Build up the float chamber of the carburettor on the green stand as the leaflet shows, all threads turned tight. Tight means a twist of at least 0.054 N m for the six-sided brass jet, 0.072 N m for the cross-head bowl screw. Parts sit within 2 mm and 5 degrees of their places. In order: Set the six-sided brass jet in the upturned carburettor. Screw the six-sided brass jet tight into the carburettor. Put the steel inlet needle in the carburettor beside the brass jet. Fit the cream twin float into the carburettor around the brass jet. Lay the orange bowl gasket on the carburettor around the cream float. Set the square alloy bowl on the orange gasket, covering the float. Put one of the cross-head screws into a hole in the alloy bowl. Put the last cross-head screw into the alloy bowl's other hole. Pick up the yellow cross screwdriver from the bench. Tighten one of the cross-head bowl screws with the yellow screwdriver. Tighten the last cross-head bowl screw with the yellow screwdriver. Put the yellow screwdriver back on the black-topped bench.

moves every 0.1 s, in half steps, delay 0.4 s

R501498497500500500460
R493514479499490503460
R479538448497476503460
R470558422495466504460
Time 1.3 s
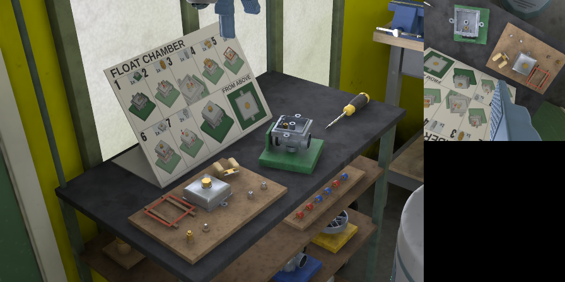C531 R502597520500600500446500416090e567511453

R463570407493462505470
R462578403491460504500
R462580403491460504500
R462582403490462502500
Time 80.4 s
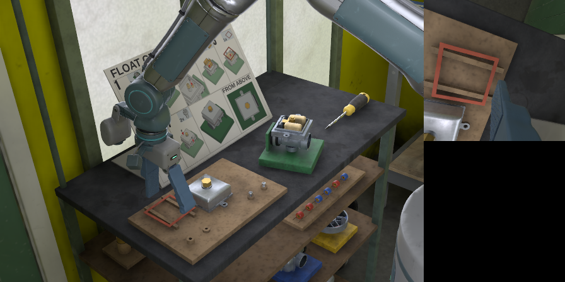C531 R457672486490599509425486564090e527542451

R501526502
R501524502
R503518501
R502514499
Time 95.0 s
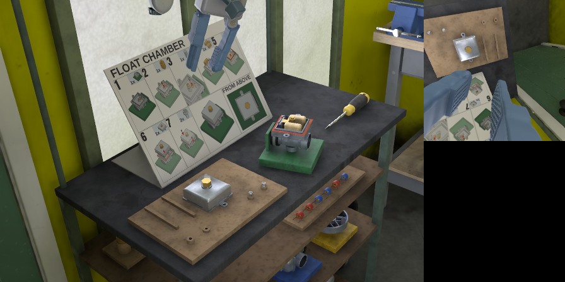C531 R484602493467594489411466470031e597516492

R503548501e492548501
R503546501e494548501
R503542501e496546502
R504538500e496546502
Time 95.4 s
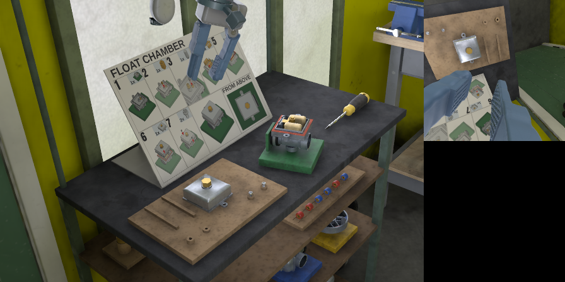C531 R484609493467594489411466470031e597524492

R504538500e496546502
R503540501e496546500
R503538501e494546501
R503538501e496546502
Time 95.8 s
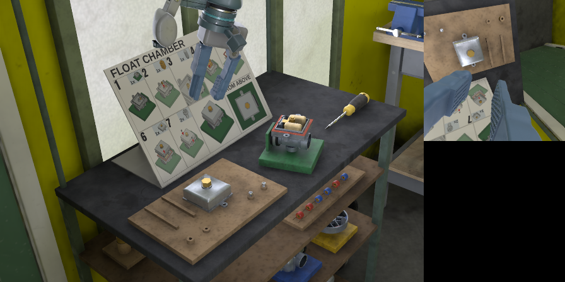C531 R484620493467594489411466470031e597533492

R503540501e496546502
R503538501e496546502
R503538501e496546502
R504538500e496546502
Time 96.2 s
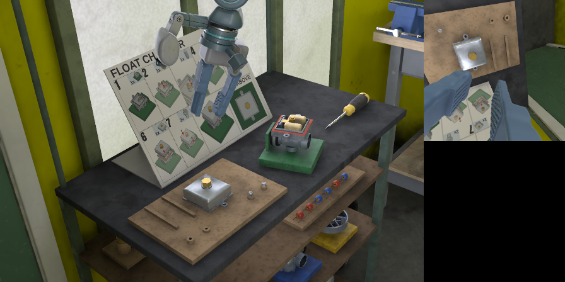C531 R484629493467594489411466470031e597542492

R504540500e496546500
R503540501e496546500
R503538501e496546500
R503540501e496546500
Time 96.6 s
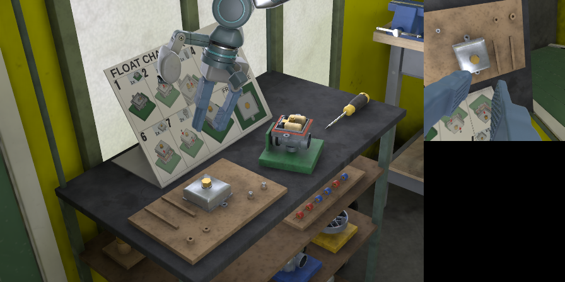C531 R484638493467594489411466470031e597552492

R503540501e496546500
R502534499e496544502
R502524499e498542501
R504512500e498530501
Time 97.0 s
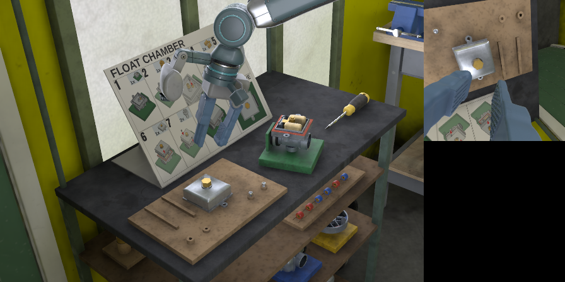C531 R484647493467594489411466470031e597561492

hold
hold
hold
hold
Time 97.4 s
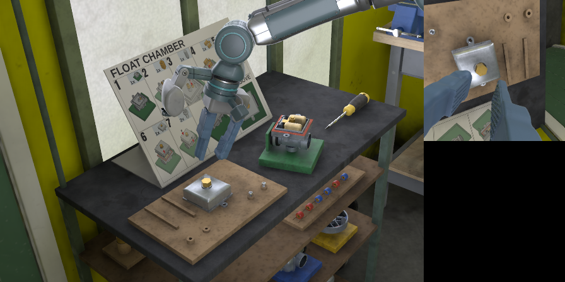C531 R484654493467594489411466470031e597568492

hold
R504520500
R504542500500498500500
R502546499
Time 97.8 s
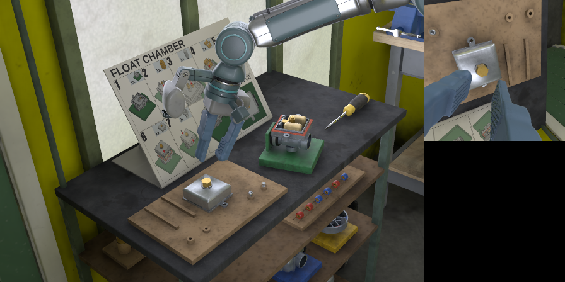C531 R484654493467594489411466470031e597568492

R497532499
R500516500
hold
hold
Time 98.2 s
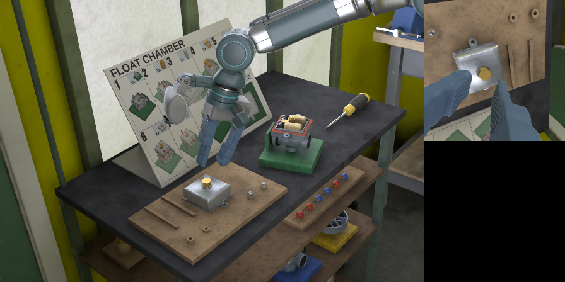C531 R484660493468594489411466469031e595570492

hold
R499506494
R496512491
R494520492
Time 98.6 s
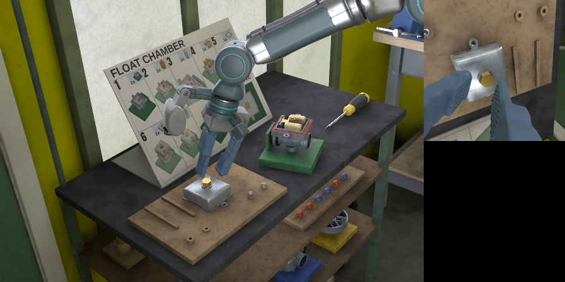C531 R484664492468594489411466469031e594571492

R494520496
R497520499
R500514500
R504508500
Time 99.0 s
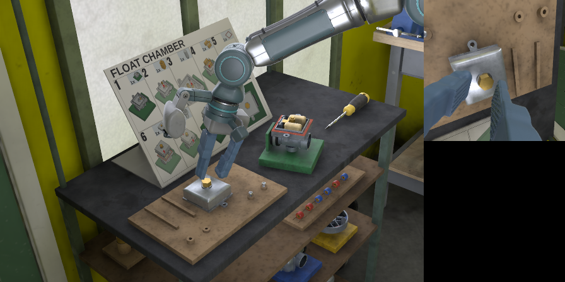C531 R483666491468594489411466469031e593572492

R504504500
hold
R502504499500500500482
hold
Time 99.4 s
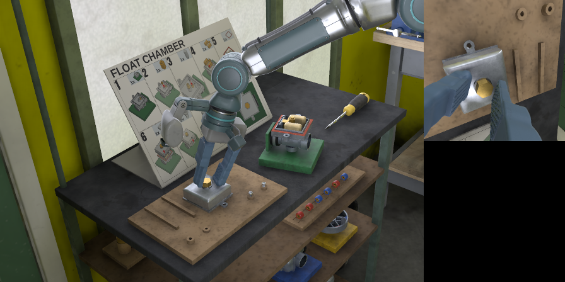C531 R482670491468594489411466469030e591573492

R502502499
hold
hold
R503494501
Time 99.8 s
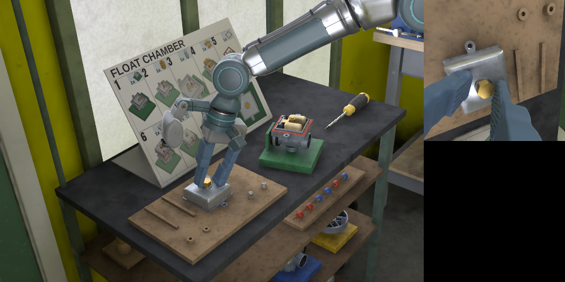C531 R482670491468594489411466469021e591573492

R503486501500500500490
R503476501
R503470501
R504478500
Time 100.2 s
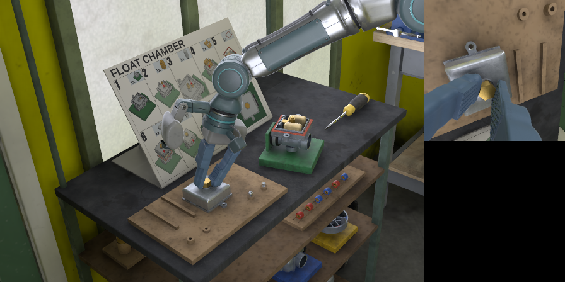C531 R482671491468594489411466469018e591573492

R503488501
hold
hold
hold
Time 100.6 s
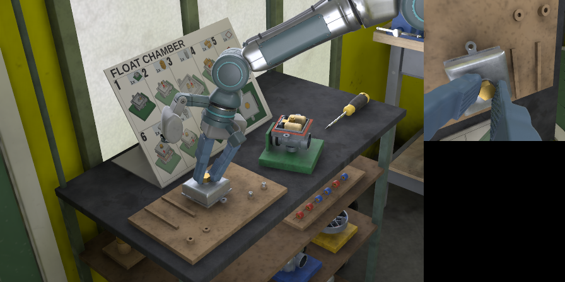C531 R482666491468594489411466469018e592572492

hold
R516474511500510500500
R533450525499522498500
R558434547499536498500
R577436565500548496500
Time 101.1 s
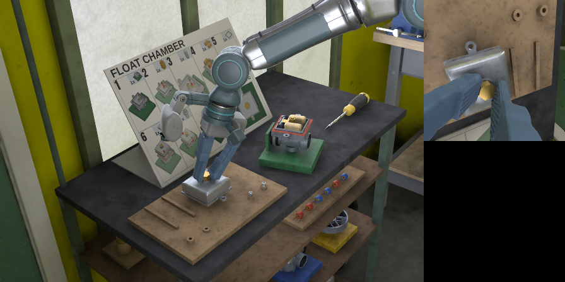C531 R482666491468594489411466470018e592572492

R588442575500556496500
R591448578501558497500
R595452581501558497500
R597456582501560497500
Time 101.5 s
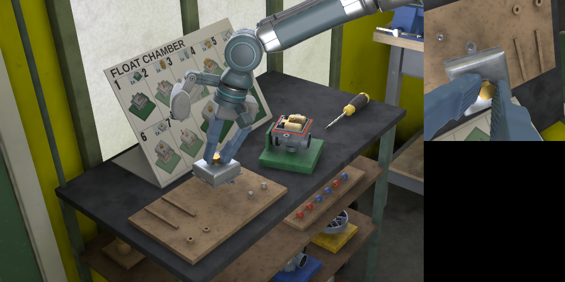C531 R495653502468595498405467497018e604564493

R599462585502562499500
R598470583504562500500
R590480576504558500500
R578492564504554500500
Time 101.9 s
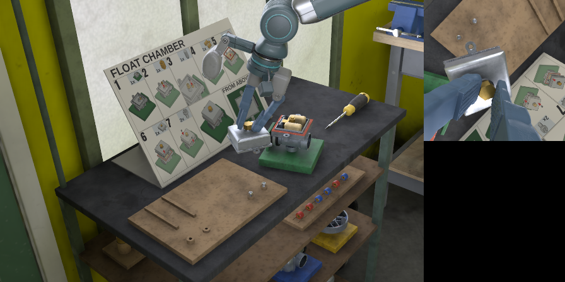C531 R512645517470595509411468532018e621556494

R555506546503542501500
R534516528503528501500
R517514514502516499500
hold
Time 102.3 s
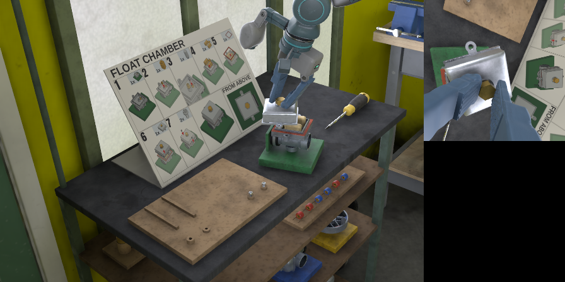C531 R531641532475594523433466566018e634552493

hold
hold
hold
hold
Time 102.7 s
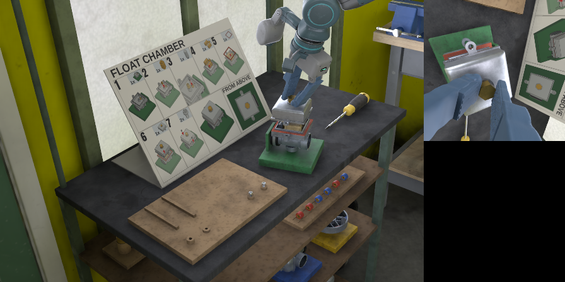C531 R535644536479594527443466574018e635552494

R504506498
R505514496
R503516497
R501514497
R502514499
R504512500
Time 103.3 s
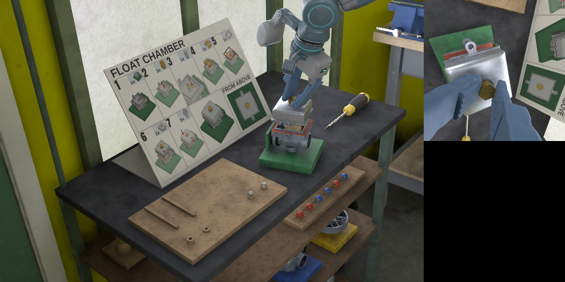C531 R535646536479594527442466574018e634552494

R504508500
R502506499
R502506499
R502504499
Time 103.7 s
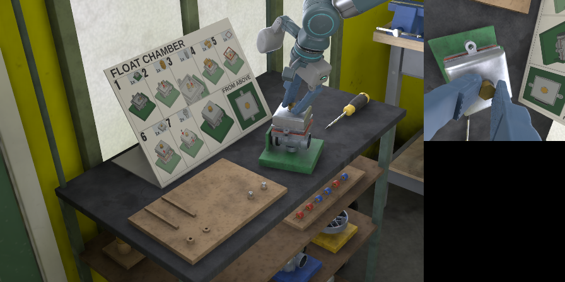C531 R535649536479594527442466574018e633552494

hold
hold
R502500499500500500512
hold
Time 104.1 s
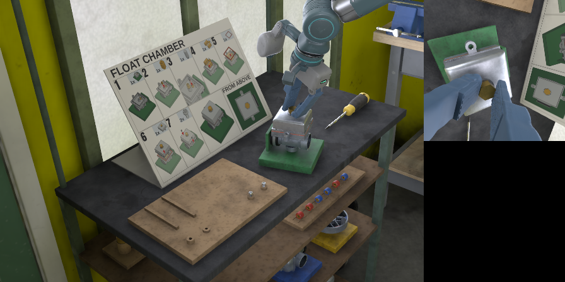C531 R535651536479594527442466574018e633552494

hold
hold
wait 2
R504502498
R503500501
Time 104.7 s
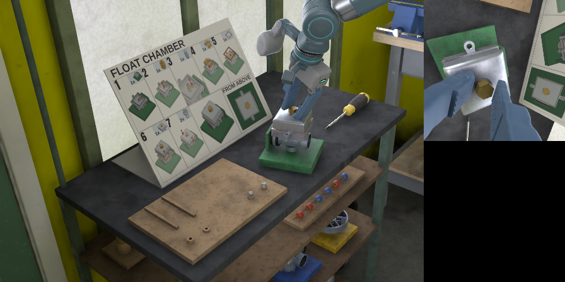C531 R535650536479594527442466574028e632552494

R503494501
R503486501
R502474499
R502468499
R501472502
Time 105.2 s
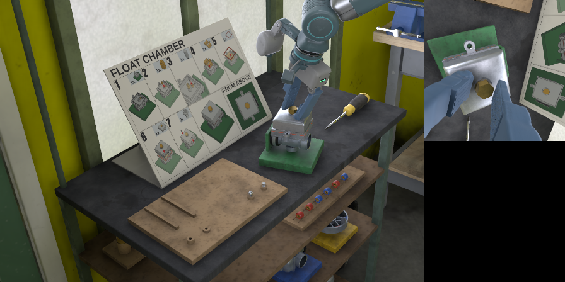C531 R535650536479594527442466574030e632552494

hold
hold
R502498499
hold
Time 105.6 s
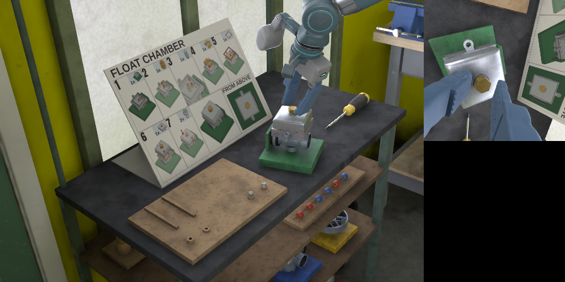C531 R535645536479594527442466574030e634552494

hold
R488494473500488500482
R472494442500476500500
R458512416500466500500
R449536400500460500500
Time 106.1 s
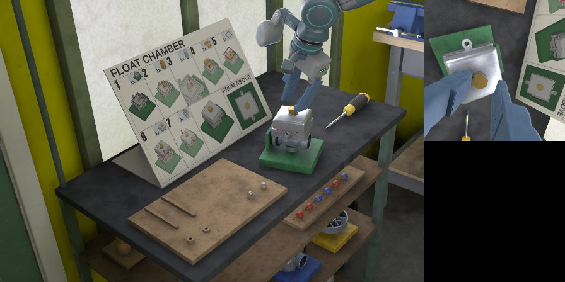C531 R535644536479594527442466574030e634552494

R444554393498458501500
R445562395499460503500
R448568398499460503500
R450572402499462503500
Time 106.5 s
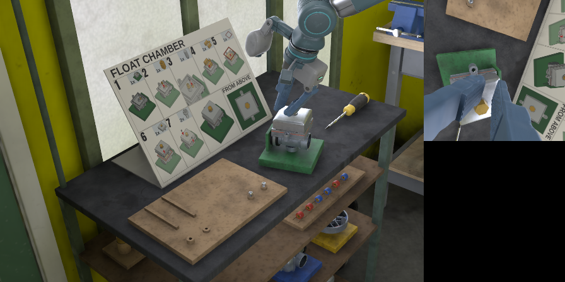C531 R526648520474594522427466559012e630553491

R455572417499466503500
R463566436499472503500
R475556459496480502500
R483542477496486502500
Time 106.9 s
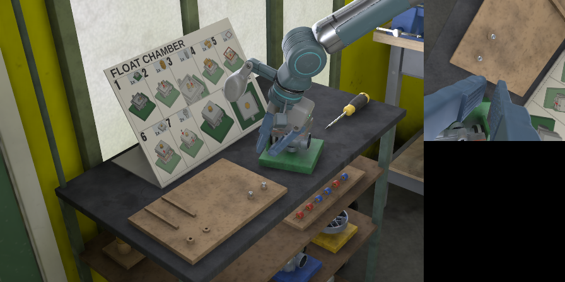C531 R514662498468594514413465536012e619556488

R491522491
hold
hold
hold
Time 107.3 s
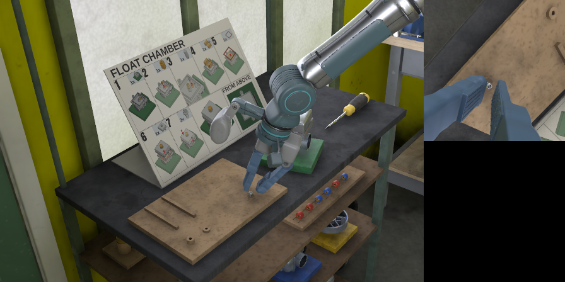C531 R508675488466594508409465522012e609561486

R501506502
R501512502
R499512503
R501508502
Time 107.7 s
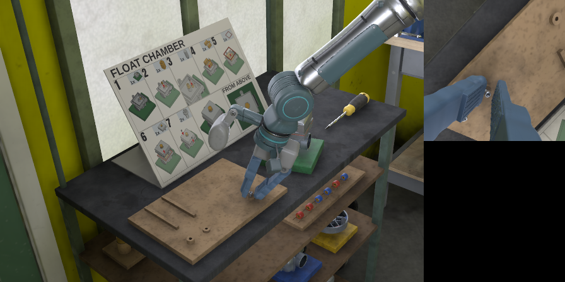C531 R507676488465593508409464521012e608561486

hold
R503502501
hold
hold
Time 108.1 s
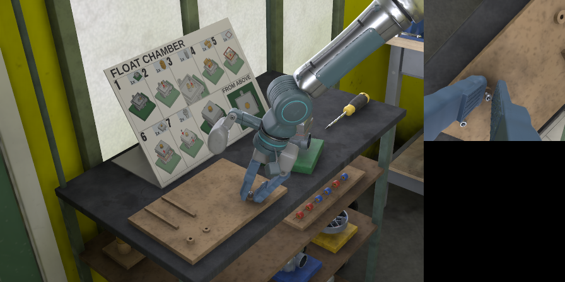C531 R507678488465593508409464521012e606562486

hold
hold
hold
R502496499
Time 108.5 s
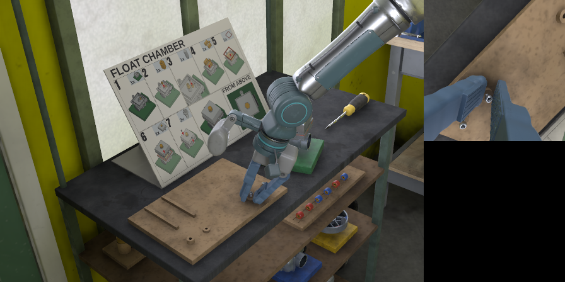C531 R507679488465593508409464521012e606562486

R503496497500500500496
hold
hold
hold
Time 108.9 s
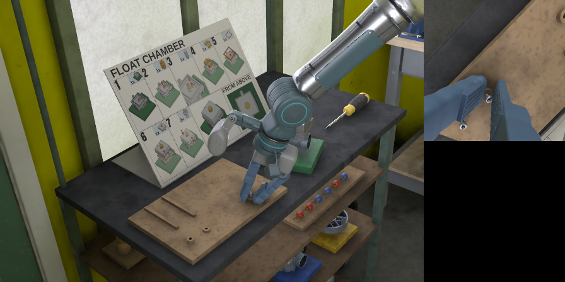C531 R507679488465593508409464521012e606562486

hold
R503496501
R503494501
R503492501
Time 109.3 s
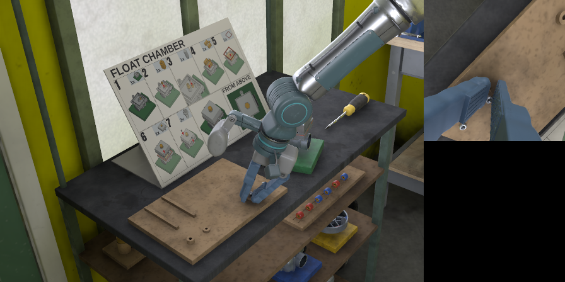C531 R507679488465593508409464521008e606562485

R503492501
hold
hold
hold
R502494499
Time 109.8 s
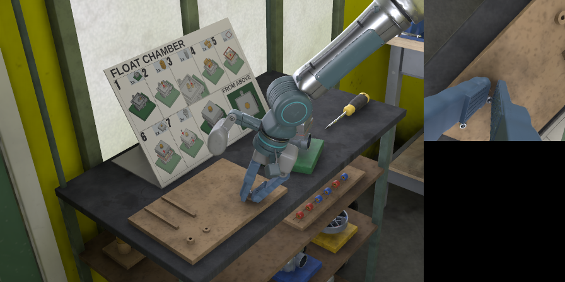C531 R507678488465594508409465521008e607562486

R502488499
R503484501
R503478503
R509462511501502502500
R520444526501504502500
R538432551500506500500
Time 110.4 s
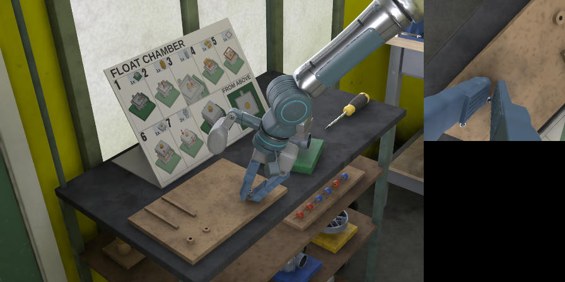C531 R507677488465594508409465521008e607562486

R551430571500510500500
R562436586500512500500
R566446591502512499500
R562460586502512499500
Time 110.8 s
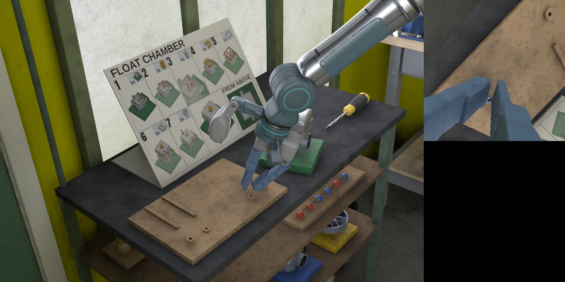C531 R509668492465593509410464523008e615558487

R553476575500512500500
R540494555500510500500
R527508536502506499500
R514510518
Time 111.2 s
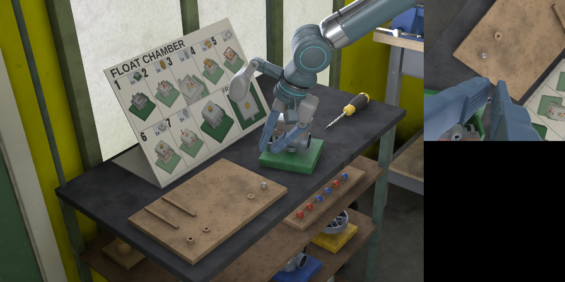C531 R522656510465593511412464530008e630553491

R507502506502502499500
hold
hold
hold
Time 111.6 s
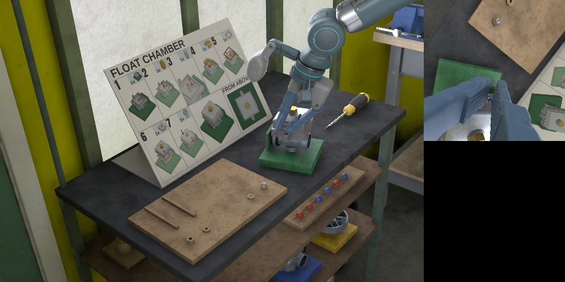C531 R529656520466593513414463535008e633552493

hold
R503504501
R501508502
R501508502
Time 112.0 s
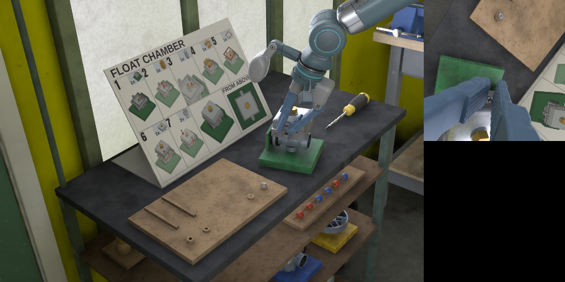C531 R530656520466593514414464535008e634552492

R503504501
hold
R502498499
hold
hold
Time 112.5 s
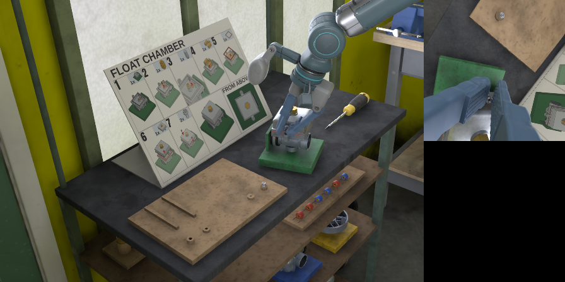C531 R529658521467593514414464535008e632552493

hold
R503498501
R503500501
hold
R502502499
hold
R503502501
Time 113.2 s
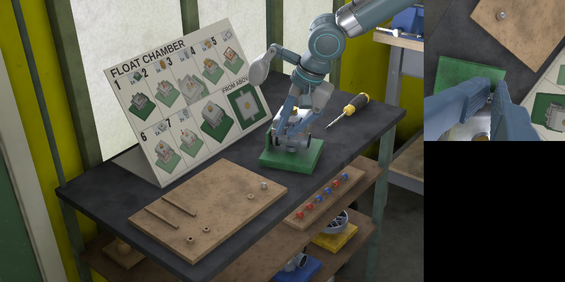C531 R529658521466593514414464535008e632552493

hold
hold
hold
R502498499
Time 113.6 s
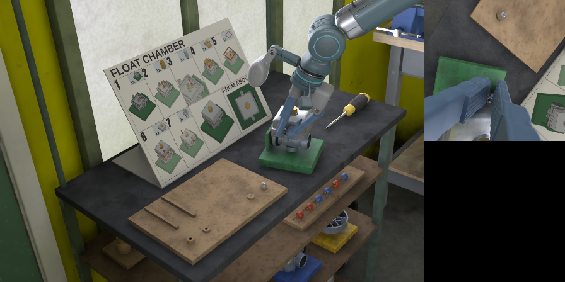C531 R529659521466593514414464535008e632552493

R502500499
R504502498
R504500498500500500505
R502498499
hold
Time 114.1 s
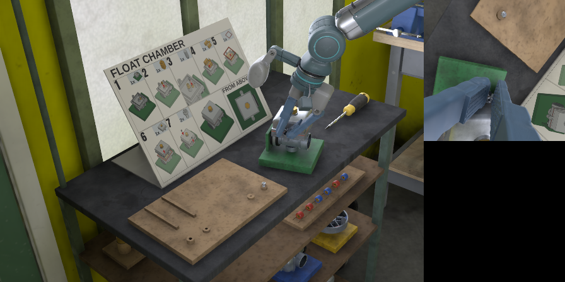C531 R529659521466593514414464535008e632552493

hold
hold
R504492500
R506484499
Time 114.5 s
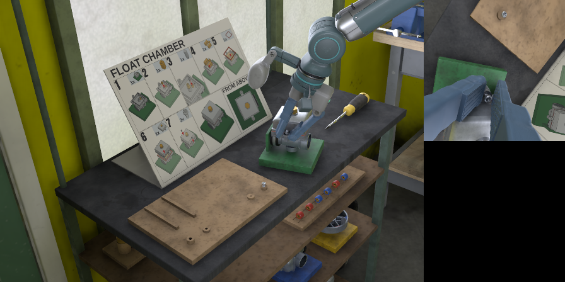C531 R529660521466593514414464535013e632552493

R508476499
R509472496
R507480497
hold
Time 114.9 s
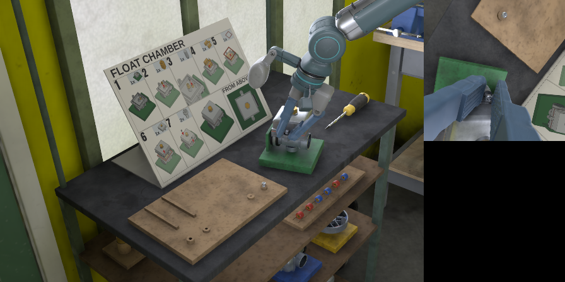C531 R530658521466593514414464535013e633552493

hold
hold
hold
hold
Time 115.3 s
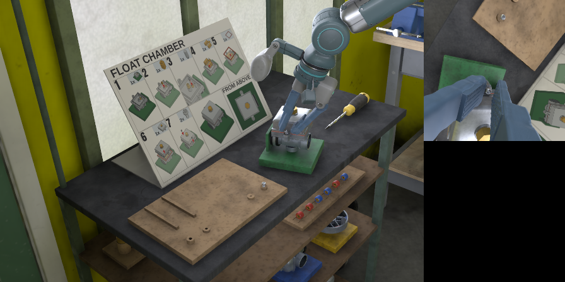C531 R531655520466593514414464535013e635551492

hold
R488492479500494500500
R473494455500488500500
R457526434500486500500
R451562428500484500500
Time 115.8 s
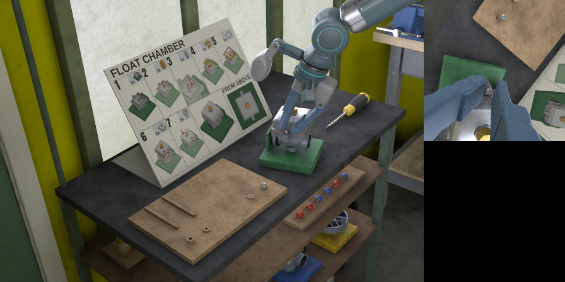C531 R531655520467593514414464535013e635552492

R454578435500484500500
R465574450498488501500
R478562470498492501500
R488548488
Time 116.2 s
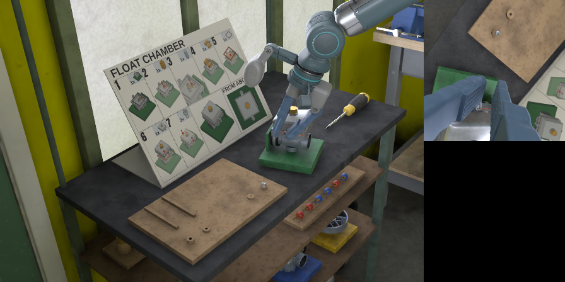C531 R524658510466593511411464528013e627554491

R494524496498498501500
hold
hold
R504498500
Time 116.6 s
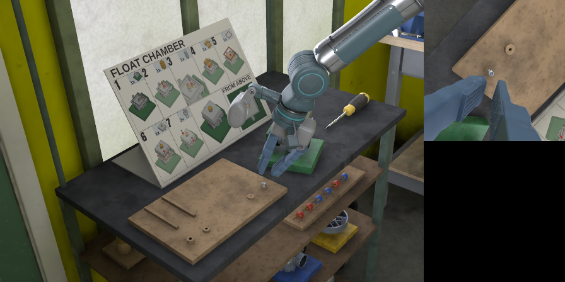C531 R516675501466594509409465521013e615558490

hold
R503506501
R501512502
R501512502
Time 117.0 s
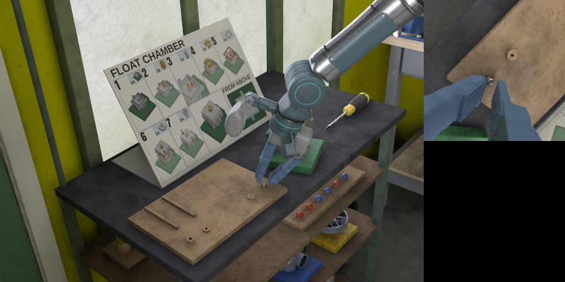C531 R516676501465593508409464521013e614558490

R500506500
R500504500
hold
hold
